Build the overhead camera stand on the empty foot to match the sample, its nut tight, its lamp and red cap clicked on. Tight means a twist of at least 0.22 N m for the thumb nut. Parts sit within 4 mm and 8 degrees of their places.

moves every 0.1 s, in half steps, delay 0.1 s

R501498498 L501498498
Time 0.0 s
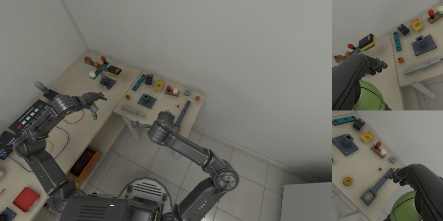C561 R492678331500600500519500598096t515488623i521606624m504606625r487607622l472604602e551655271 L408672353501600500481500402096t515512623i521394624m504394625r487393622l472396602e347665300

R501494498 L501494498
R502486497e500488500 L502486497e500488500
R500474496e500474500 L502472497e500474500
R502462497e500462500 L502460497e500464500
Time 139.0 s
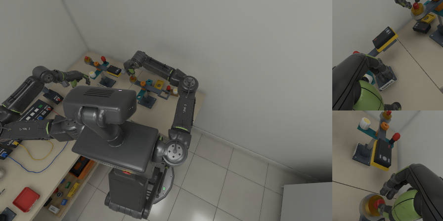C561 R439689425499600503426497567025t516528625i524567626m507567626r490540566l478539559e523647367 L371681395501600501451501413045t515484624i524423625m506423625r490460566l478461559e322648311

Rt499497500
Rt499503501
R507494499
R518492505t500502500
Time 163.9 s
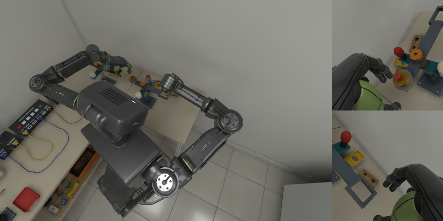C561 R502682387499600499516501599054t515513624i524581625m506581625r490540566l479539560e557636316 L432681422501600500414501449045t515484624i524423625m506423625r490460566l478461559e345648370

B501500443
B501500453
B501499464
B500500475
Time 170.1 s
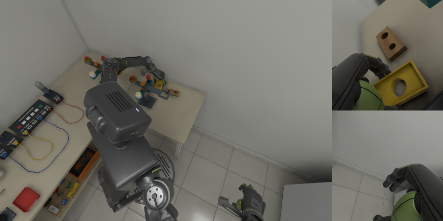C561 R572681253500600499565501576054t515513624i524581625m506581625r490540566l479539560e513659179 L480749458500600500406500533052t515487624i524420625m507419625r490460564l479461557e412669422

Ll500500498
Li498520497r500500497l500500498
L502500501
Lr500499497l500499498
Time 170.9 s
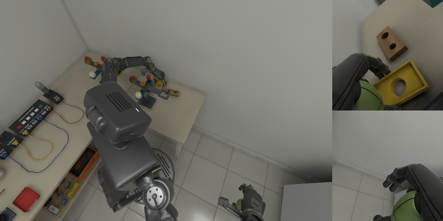C561 R572681253500600499565501576054t515513624i524581625m506581625r490540566l479539560e513659179 L481749458500600500406500533052t515486624i523420625m506419625r490459558l478460552e412669422

L514430476498520499500
L519424462498532499500
L523422458497538501500r500499499l500499499
L523426458497538501500
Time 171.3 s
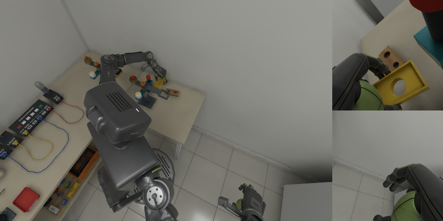C561 R572681253500600499565501576054t515513624i524581625m506581625r490540566l479539560e513659179 L484735452501600499413502549052t515486624i523420625m506419625r490458557l478459551e411663423

L523428458497538501500
L523430458497538501500
L524428456497538501500
L524426456495536502500
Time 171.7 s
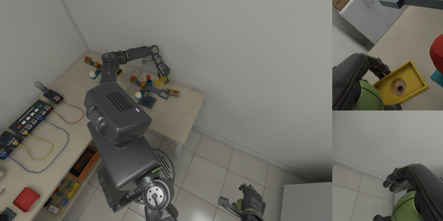C561 R572681253500600499565501576054t515513624i524581625m506581625r490540566l479539560e513659179 L489720443500600497431502572052t515486624i523420625m506419625r490458556l478458551e414660424

L525424452496536503500e533476507
L524424445497538501500
L519434442497538501500
L511450444495538502500
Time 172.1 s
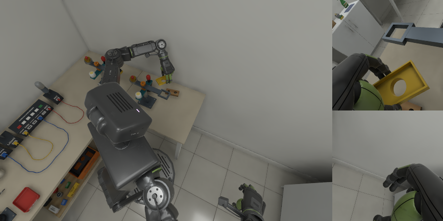C561 R572681253500600499565501576054t515513624i524581625m506581625r490540566l479539560e514660180 L494704431498600495453503588052t515486624i523420625m506419625r490458556l478458551e421656425

L503466449496538503500
L501476453497536501500
L500478454497536501500
L498478455496538500500
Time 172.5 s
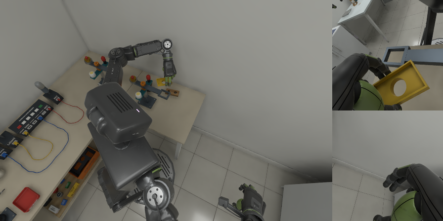C561 R572681253500600499565501576054t515513624i524581625m506581625r490540566l479539560e514660180 L496697420495600494480505598052t515486624i523420625m506419625r490458556l478458551e427654426

L498478455496538500500
L499480453497536501500
L499480453497536501500e531486499
L498480455496538503500
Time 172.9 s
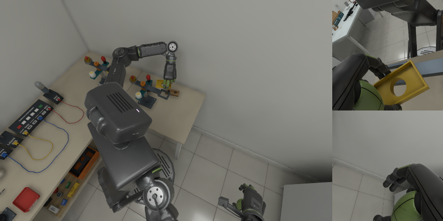C561 R572681253500600499565501576054t515513624i524581625m506581625r490540566l479539560e514660180 L496693410494600494508507599052t515486624i523420625m506419625r490458556l478458551e433654426

L498478455496538503500
L498482455497536501500
L497498460497532501500
L497514469497526501500
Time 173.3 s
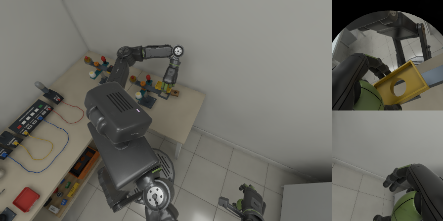C561 R572681253500600499565501576054t515513624i524581625m506581625r490540566l479539560e513659179 L495689401491599494535509593052t515486624i523420625m506419625r490458556l478458551e439652425

L498520483497514501500
L498516495
L497512501
L497508501
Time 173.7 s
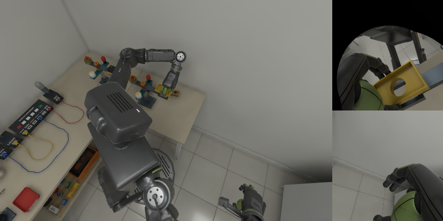C561 R572681253500600499565501576054t515513624i524581625m506581625r490540566l479539560e513659179 L496693397489599494543510590052t515486624i523420625m506419625r490458556l478458551e443653425

hold
hold
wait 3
L495498502t502464490
hold
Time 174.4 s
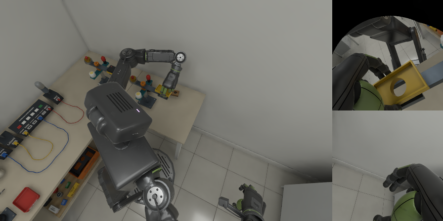C561 R572681253500600499565501576054t515513624i524581625m506581625r490540566l479539560e513659179 L496694397489599493543510590052t515486624i523420625m506419625r490458556l478458551e443654425

hold
L497498501
hold
L498498499
L500500496504500500500
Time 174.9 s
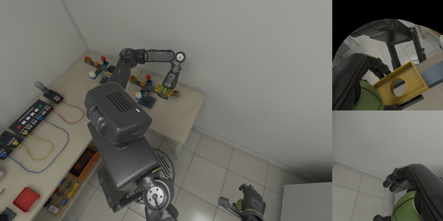C561 R572681253500600499565501576054t515513624i524581625m506581625r490540566l479539560e513659179 L495694398489599493543510590052t515486624i523420625m506419625r490458556l478458551e442654425

L502504492507500499500
L501504494
L498504499
L497504501
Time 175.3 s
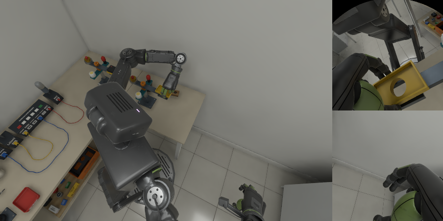C561 R572681253500600499565501576054t515513624i524581625m506581625r490540566l479539560e513659179 L496695397490599497543507590052t515486624i523420625m506419625r490458556l478458551e443654425

L497506501
hold
L500502500
L502500501
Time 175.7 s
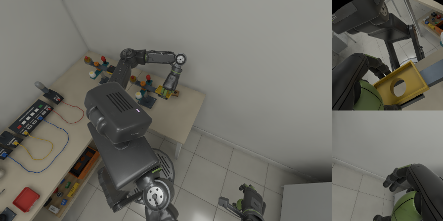C561 R572681253500600499565501576054t515513624i524581625m506581625r490540566l479539560e513659179 L496696397490599497543508590052t515486624i523420625m506419625r490458556l478458551e443655425

L502500501502498497500
L497500501507498488500
L490502497511500476500
L489506496509500480500
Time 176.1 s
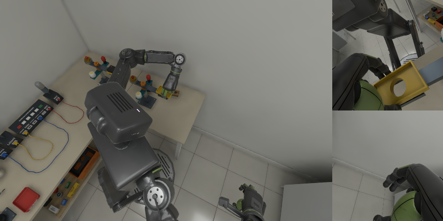C561 R572681253500600499565501576054t515513624i524581625m506581625r490540566l479539560e513659179 L497697397496600500543502590052t515486624i523420625m506419625r490458556l478458551e442655425

L490508497
L496510500e497496501
L497510501
L497506501
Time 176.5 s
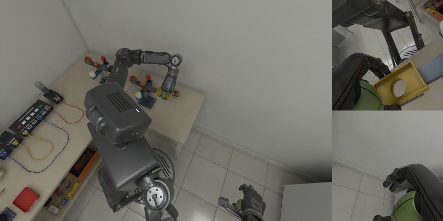C561 R572681253500600499565501576054t515513624i524581625m506581625r490540566l479539560e513659179 L496699397502600503542497591052t514486624i523420625m506419625r490458556l478458551e437654425

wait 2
L497500501t502477496i499512499m500511498
Lt500496500i500502500m500502500
Lt500502500i500498500m500498500
Lt500503500i500496500m500496500
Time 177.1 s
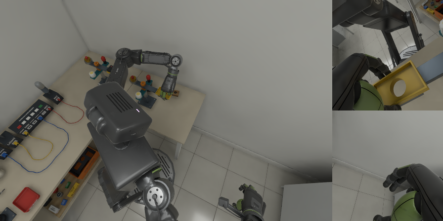C561 R572681253500600499565501576054t515513624i524581625m506581625r490540566l479539560e513659179 L496700397502600503542497591053t514487624i523419626m506419625r490458556l478458551e437654425

Lt500508500i500492500m500492500r500501502l500501501
Lt501511500i500489500m500489500r500503503l501503503
Lt501507500i500495500m500495500r500502506l500501504
Lt501502500l501502504
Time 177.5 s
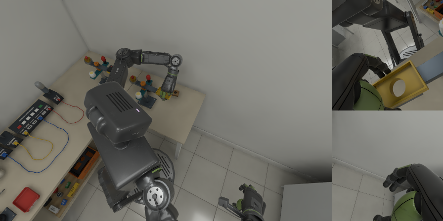C561 R572681253500600499565501576054t515513624i524581625m506581625r490540566l479539560e513659179 L496700397502600503542497591070t514496625i523411626m506410625r490459558l478459552e437654425

L497492501t500498500m500502500r500500503l501501505
L496476507500494500500r500500502
L494466519500486500500r500500502l500499503
L491472536499474502500r500500502l500500502
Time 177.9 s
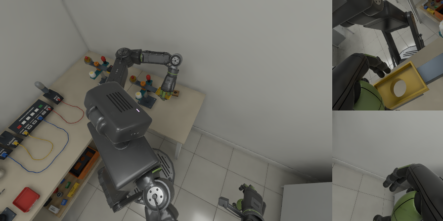C561 R572681253500600499565501576054t515513624i524581625m506581625r490540566l479539560e513659179 L496698397502600503541497591072t515497624i523410626m506410625r490460563l479461558e436654425

L487480548498466503500r500500502
L487486552496464503500r500500502
L488488553497464501500
L488490553499464502500
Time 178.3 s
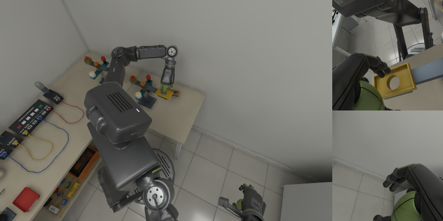C561 R572681253500600499565501576054t515513624i524581625m506581625r490540566l479539560e513659179 L494693406500600501519499598072t515496624i523410626m506410625r490460565l479461560e430653426

L486492549499464502500
L485498547499462502500
L483506543498462503500
L478518538498464503500
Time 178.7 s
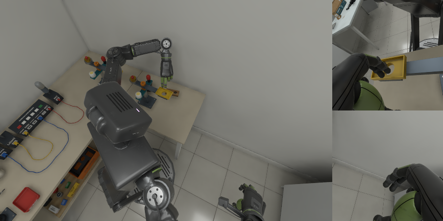C561 R572681253500600499565501576054t515513624i524581625m506581625r490540566l479539560e513659179 L491692417498600499492501600072t515496624i523410626m506410625r490460566l479461560e424653425

L474526534499464502500e456504496
L474530534499464502500e456502493
L472532533497464501500e458504493
L471534532496464503500
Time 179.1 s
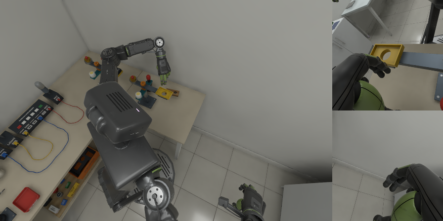C561 R572681253500600499565501576054t515513624i524581625m506581625r490540566l479539560e513659179 L486697425497600497465502594072t515496624i523410626m506410625r490460566l479461560e415654424

L469534531498464503500
L467538530499464502500
L467540530499462502500
L465538529499464502500
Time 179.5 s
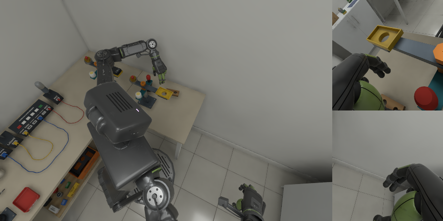C561 R572681253500600499565501576054t515513624i524581625m506581625r490540566l479539560e513659179 L480705432496600494440503580072t515496624i523410626m506410625r490460566l479461560e406655422

L465538529499464502500
L465540531497464501500
L466540532496464503500
L466540532498464503500
